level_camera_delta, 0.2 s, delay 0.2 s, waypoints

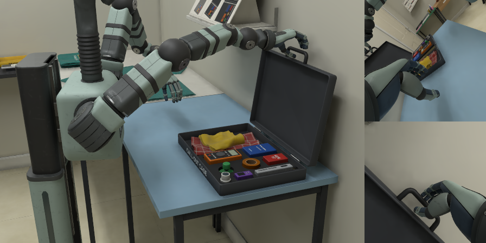R 373 326 1435, 67 71 21, 68 -70 22, 28, tips 13 19 105, 18 60 105, 3 60 105, -10 60 102. L -60 555 1643, 9 98 -15, -54 18 82, 52, tips 12 -7 105, 18 -72 105, 3 -72 105, -10 -72 102. Base. Camera 1484, -1 37 93, 100 2 0

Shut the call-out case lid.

R502502501500499500498t500502500i500499500m500498500r500498500 L500500501500502500501t500500500i500500500m500500500r500500500 B500500500
